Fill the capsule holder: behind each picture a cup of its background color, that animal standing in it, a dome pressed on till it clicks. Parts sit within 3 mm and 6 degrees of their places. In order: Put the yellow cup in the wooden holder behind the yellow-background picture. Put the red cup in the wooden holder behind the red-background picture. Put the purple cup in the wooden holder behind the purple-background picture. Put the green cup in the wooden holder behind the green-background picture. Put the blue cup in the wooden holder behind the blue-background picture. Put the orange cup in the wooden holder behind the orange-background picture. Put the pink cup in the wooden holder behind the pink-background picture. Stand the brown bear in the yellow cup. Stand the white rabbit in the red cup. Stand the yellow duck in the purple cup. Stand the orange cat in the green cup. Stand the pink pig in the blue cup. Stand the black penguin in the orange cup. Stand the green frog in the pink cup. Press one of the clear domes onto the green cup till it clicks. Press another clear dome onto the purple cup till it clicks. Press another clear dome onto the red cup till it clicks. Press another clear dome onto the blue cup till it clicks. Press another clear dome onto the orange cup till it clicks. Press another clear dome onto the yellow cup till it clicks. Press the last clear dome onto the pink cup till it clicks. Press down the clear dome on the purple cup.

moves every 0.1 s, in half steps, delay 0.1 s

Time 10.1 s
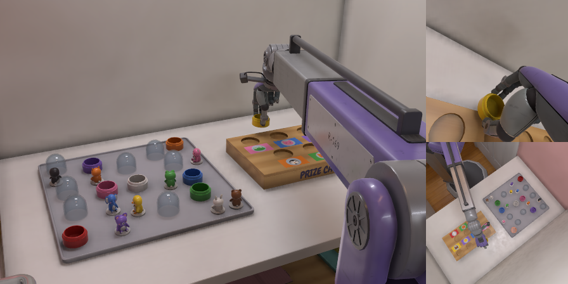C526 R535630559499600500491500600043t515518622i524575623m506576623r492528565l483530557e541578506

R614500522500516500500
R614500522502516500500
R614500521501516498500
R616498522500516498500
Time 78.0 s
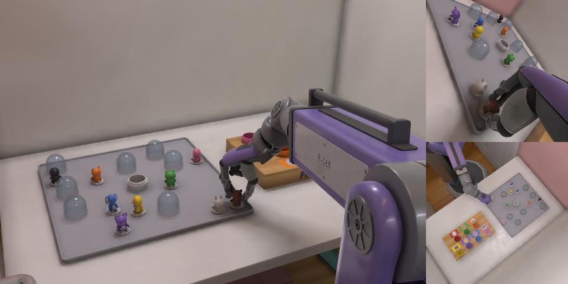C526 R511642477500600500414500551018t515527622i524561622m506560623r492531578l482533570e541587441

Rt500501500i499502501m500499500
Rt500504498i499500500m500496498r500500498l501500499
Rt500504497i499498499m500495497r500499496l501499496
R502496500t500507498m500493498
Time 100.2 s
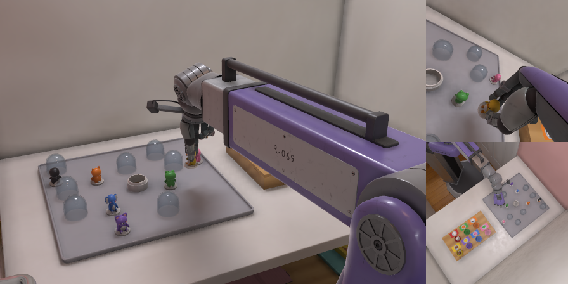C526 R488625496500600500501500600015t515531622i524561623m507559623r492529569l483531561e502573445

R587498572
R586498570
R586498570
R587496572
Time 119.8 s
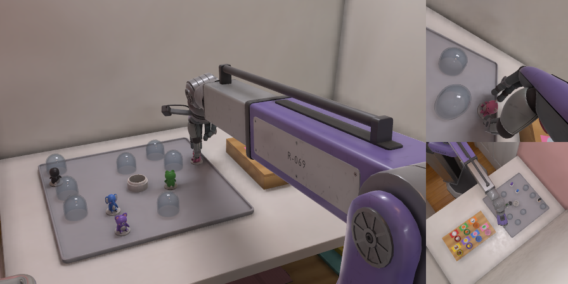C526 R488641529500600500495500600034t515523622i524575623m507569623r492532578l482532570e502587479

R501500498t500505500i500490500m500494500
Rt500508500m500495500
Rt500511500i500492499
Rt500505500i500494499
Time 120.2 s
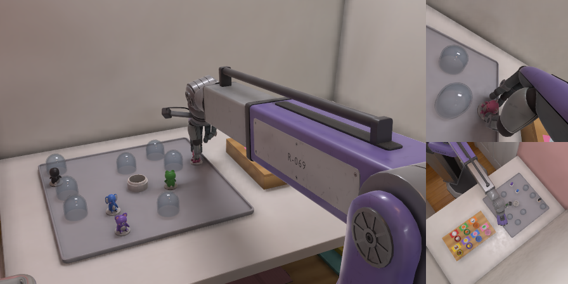C526 R488642529500600500495500600019t515528622i524564623m507559623r492532578l482532570e502588479

Rt500502499i500498500m499497499
Rt501505498i499497500m499495498r500499497l501500498
R500496500t501505498i499499500r500499496l501499496
R502484500t501507498i499497499m500496499
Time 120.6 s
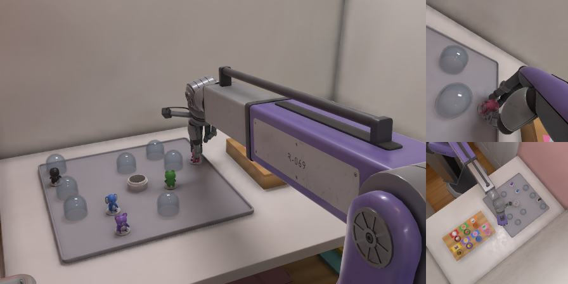C526 R488642529500600500495500600014t515530622i524562623m506557623r492532578l482532570e502588479

R507466503r500499496l501499496
R525446509t500506498i499496499r500499496
R547438516
R572442526r500499497
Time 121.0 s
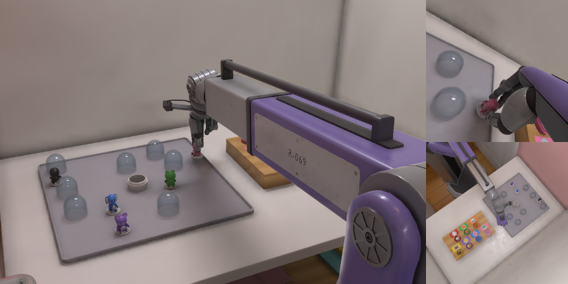C526 R490636530500600500495500600013t515531622i524562623m506556623r492530573l483531565e504583479

R588458533
R597470539
R602480540t500507498i500495499r500500497l501500499
R602484540t500508498
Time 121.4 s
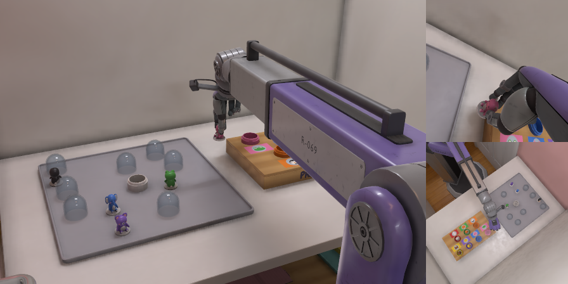C526 R506627537500600500495500600013t515531622i524562623m506556623r492530571l483531564e518575485

R602484540r500500497l501500499
R601484538t500507498m500496498r499500497
R602486540l500500499
R595494537
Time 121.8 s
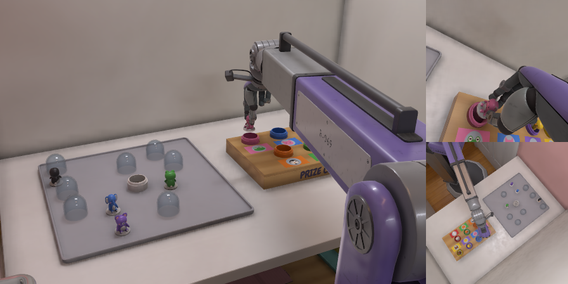C526 R527624545500600500495500600013t515531622i524561623m506556623r492530570l483531562e536573493

R583504532
R558514519
R531518509
hold
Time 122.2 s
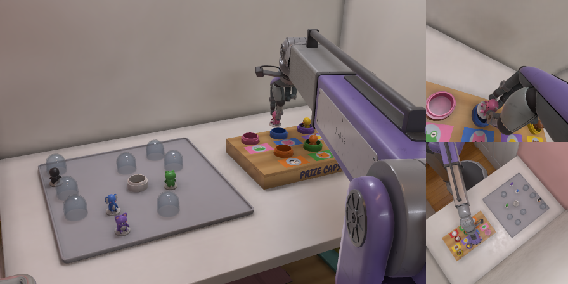C526 R544625552499600499495500600013t515531622i524561623m507556623r492529569l482531561e550573499

R502502500
hold
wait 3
R498498499
hold
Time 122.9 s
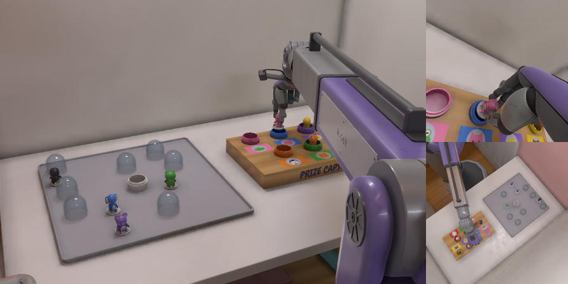C526 R545626552500600500495500600013t515531622i524561623m507556623r492529569l482531561e551575499

hold
hold
R504504501
R506512501
R506522501t501508498m500497499r500500498
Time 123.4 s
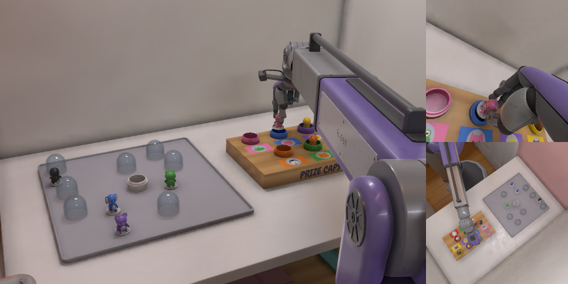C526 R545627552500600500495500600013t515531622i524561623m507556623r492529569l482531561e551575500

R502526500
R500526500
R500520498
R500512498
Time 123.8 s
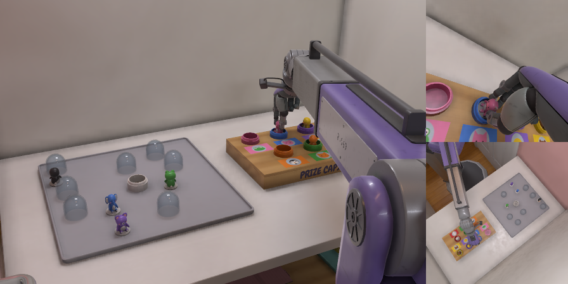C526 R546633553500600500495500600013t515531622i524561623m507556623r492529568l482531561e552580500

hold
hold
hold
R500498498500496500500t501504499i499498499m500498499r500500499
R500498498500494500500t500500499i500501500m500501500r500500501l500500501
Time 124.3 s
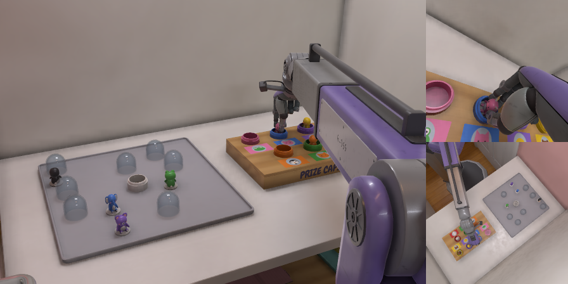C526 R546634553500600500495500600013t515531622i524561623m507556623r492529568l482531561e551581500

R500498498500494500500t500499500r499500500l499500500
R501498498500494500500m500501500r500500499l501500500
R501498498500494500500t500499500i500501500m500501500r500500499l501500500
R500496498500494500500t500499500i500501500m500502500l501500500
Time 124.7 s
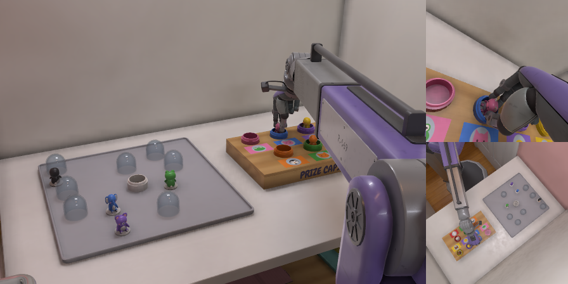C526 R546634553500600500490500599016t515529622i525563623m507557623r492529568l482531561e553581500

R498494499t500495500i500505500m500506500r500500501l500500501
R498488499t500492500i500509500m500512499r500500503l500500504
R488472494500496500500t500491500i499512500m500515499r500502505l501500505
R475456489502494500500t500490500i499513501m500515500r499502505l501500505
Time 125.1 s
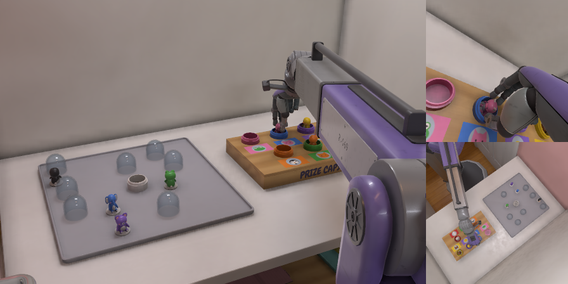C526 R546632552500600500488500599028t515524622i525569623m507566623r492529570l482530562e553580500

R446456480502488500500t500490500i499512500m500513500r499502504l501500504
R418468468500484500500t500491500i500510500m499510500r499501503l500501502
R399484462500480500500t500495500i500505500r500500502l500501502
R394494461500478500500i500501500r500500502l500501502
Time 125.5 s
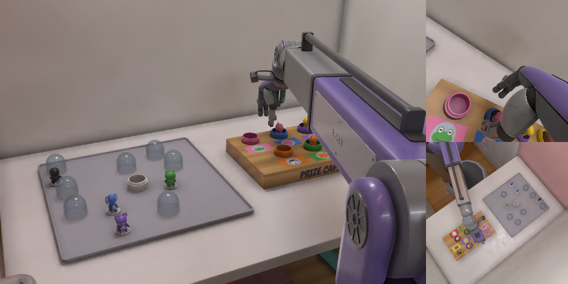C526 R533625548500600500479500598054t515513622i524584623m506581623r491532576l482531567e546574497

R394500461500476500500m500501500l500501502
R394502461499476502500r500500501l500501502
R394502459499478502500r500500501l500501502
R396504461500478502500l500501502
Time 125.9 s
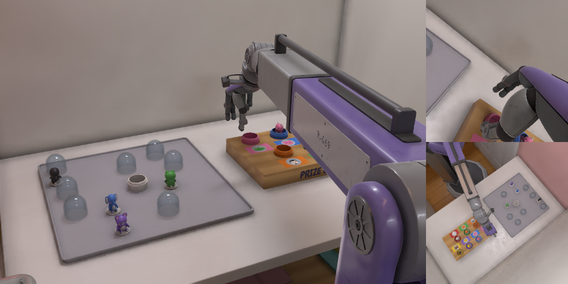C526 R511626540500600500463500593056t515512622i524583623m506583623r491532577l482532569e531574491

R394504459500478500500
R394502461500478500500
R394502461500478500500
R396504461499478502500
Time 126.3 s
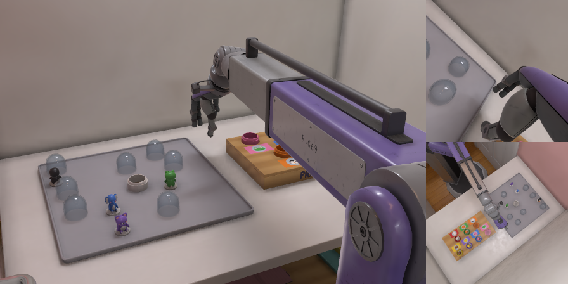C526 R490626532501600500449500586056t515512622i524583623m506583623r491532578l482532570e516575486

R394504459499478502500
R394502459500476502500
R394502459500476500500
R396504461500478500500
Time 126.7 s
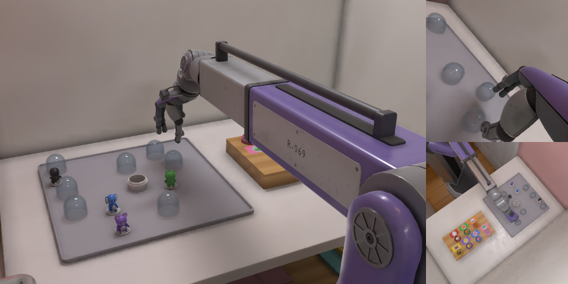C526 R468627524501600501436500577056t515512622i524583623m506583623r491532578l482532570e500576482

R397504463499478502500
R396502461499478502500
R396502461500478502500
R396502461500478502500
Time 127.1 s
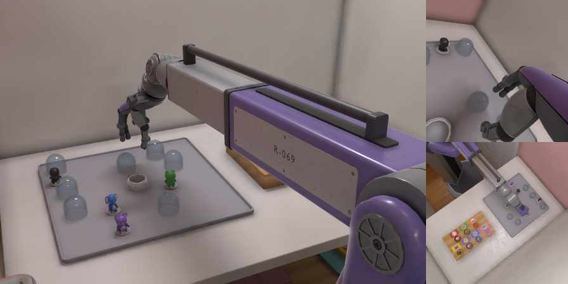C526 R446628517501600500425500566056t515512622i524583623m506583623r491532578l482532570e484576480

R396504461500478502500
R394504461500478500500
R396502461500478500500
R396502461499478502500
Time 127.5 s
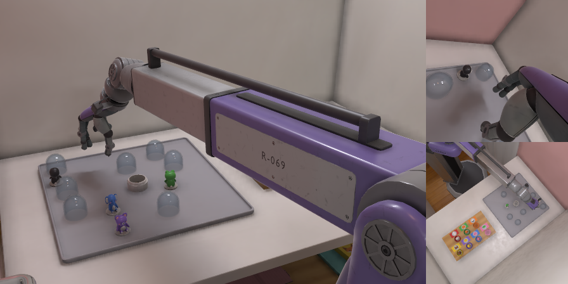C526 R425630509501600500415501553056t515512622i524583623m506583623r491532578l482532570e467577477

R405504463499478502500
R417508468500482502500
R441508477500486502500
R464510486500492500500
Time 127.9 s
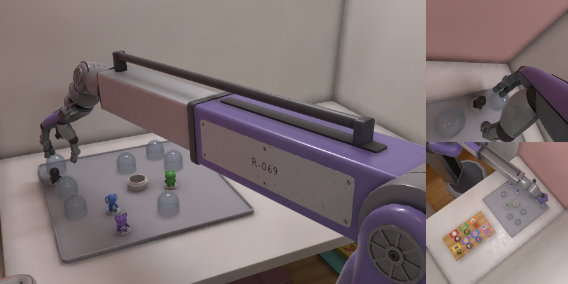C526 R406631502500600500409500541056t515512622i524583623m506583623r491532578l482532570e450579475

R484504493
R495500497
R501498498500500502500
hold
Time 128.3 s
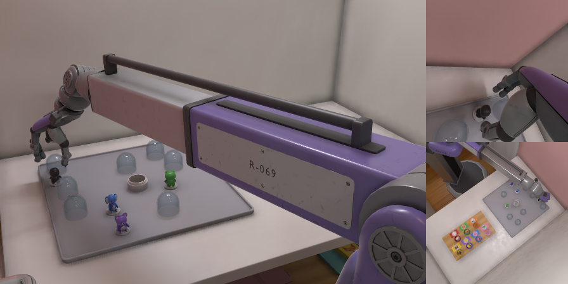C526 R402632501501600500408501539056t515512622i524583623m506583623r491532578l482532570e445580474

hold
R500512502t500504500i500499500m500497500
R500526502t500507500i500495500m500493500
R500534502t500510500i500492500m500490500
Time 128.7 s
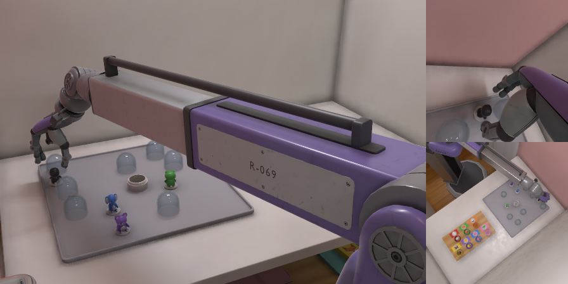C526 R402634501500600500408500539054t515513622i524583623m506582623r491532578l482532570e446581474

R502532501t500509500i500490500m500489500
R502524500t500507500i500491500m500489500
R502512500i500490500m500489500
R502504500t500503500i500490500m500488500
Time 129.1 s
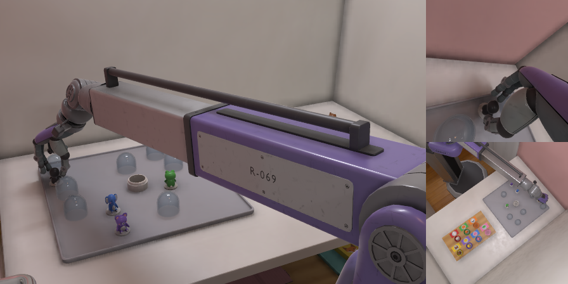C526 R402641501500600500408500539032t515523622i524572623m506569623r491532578l482532570e446587475

R502500500t500505500i500489499m500495500
Rt500508500m500495500
Rt500511500i500494499m500497500
Rt500502499i499500500m500499499
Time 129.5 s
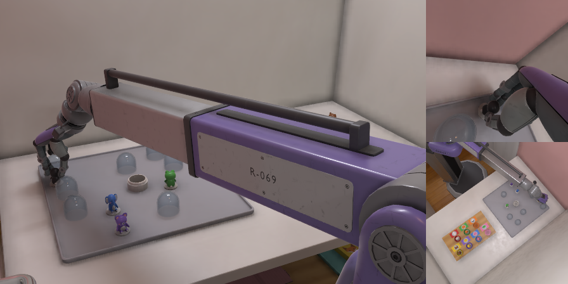C526 R402641501500600500408500539018t515528623i524561623m506561623r491532578l482532570e446588475

Rt501505497i499498499m500496498r500499497l501500498
Rr500499496l501499496
R502496500t501508498i500495499m500494499l502499496
R504480499t500507499r500499496l501499496
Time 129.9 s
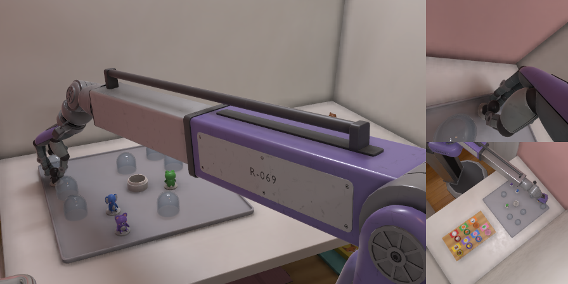C526 R402641501500600500408500539017t516529622i523561622m506560623r491531576l482532567e445588475

R512462499500502500500t500506499i500496499m500496499r500499496l501500497
R536444504500508500500r500499496
R564438510498512500500r500499496
R592450515500518500500i499498500
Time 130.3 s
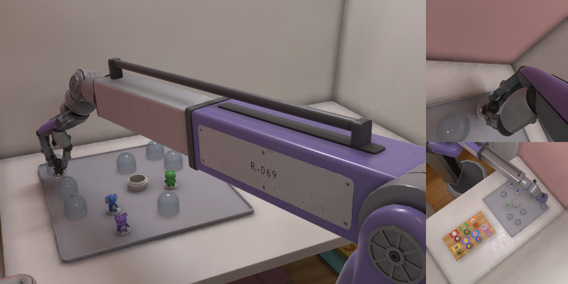C526 R407633502500600500409500542016t515528622i524560622m506559623r491530572l483531563e448582474

R609468520500522500500
R615484518500524500500t500507498i499497499
R620490519500526500500t500508498i500496499m500496498r500500497l501500500
R620494519500526498500l501500499
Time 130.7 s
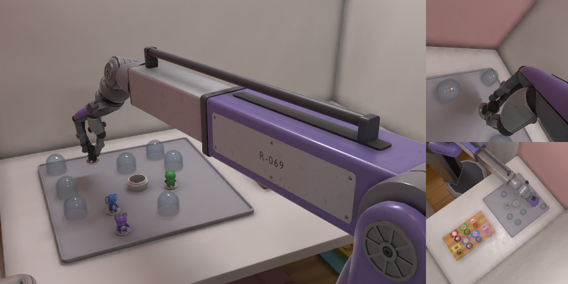C526 R428627506499600500417499555016t516528622i523560622m507559623r492529571l483531563e466576473

R620496519500526498500r500500497
R618494520500524500500m499495498r500500497
R618494520500524500500
R620494519500524498500
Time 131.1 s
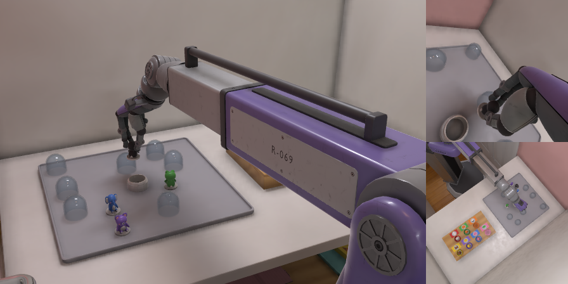C526 R452627510499600500428499569016t515529622i524560622m506559623r492530569l483531561e485575471

R619496517500526498500
R619494517500526498500
R620494519500526498500
R618494522501524498500
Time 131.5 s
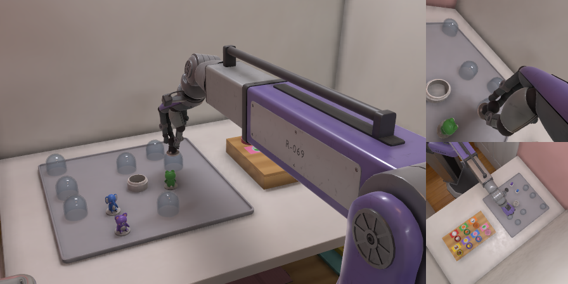C526 R476626513499600500441500581016t515529622i524560622m506559623r492530569l483531561e503574470

R618494520501524498500
R618494520500526498500
R618494520500526498500
R620494519500526500500
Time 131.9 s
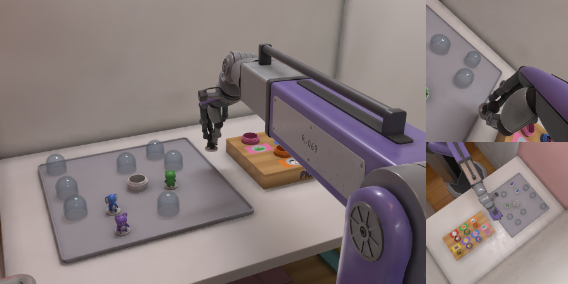C526 R500625518500600500457500590016t515529622i524560622m506559623r492530569l483531561e520574470

R620494519502524500500
R620494519501524498500
R618496520500524498500
R611498519500524498500
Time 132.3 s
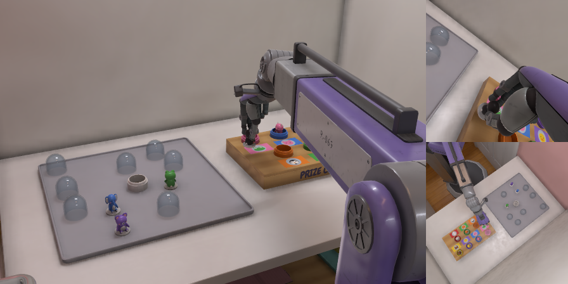C526 R525624522500600500473500596016t515529622i524560622m506559623r492530569l483531561e537573471

R601500517500522498500
R573504512500516498500
R545508506500510498500
R521506501501506498500
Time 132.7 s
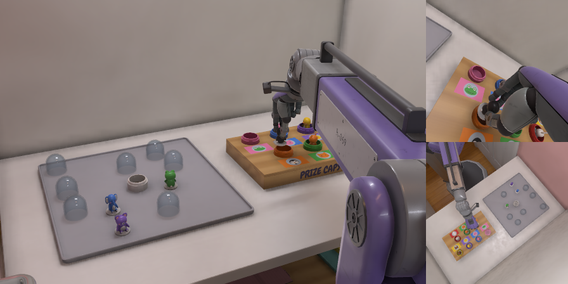C526 R543625525499600499486501599016t515529622i524560622m506559623r492530569l483531561e551573473

hold
R500498500
hold
hold
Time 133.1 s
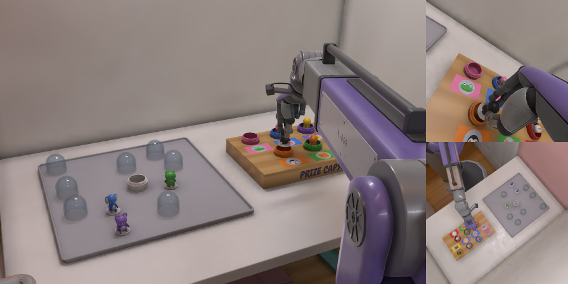C526 R544625525500600500488500599016t515529622i524560622m506559623r492530569l483531561e552574473

R498506500
R498514500
R498524500
R500530500
